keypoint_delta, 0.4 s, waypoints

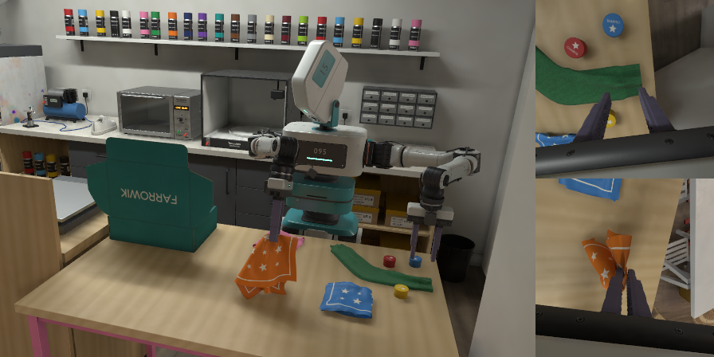R 40 545 1111, -9 94 -32, -25 -33 -91, 8. L 515 643 1218, 1 100 -1, 96 -1 -26, 50. Base. Camera 747, 1 32 95, 100 -4 0

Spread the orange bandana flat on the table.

R501483501501500504503504512 L500500500 B500500500
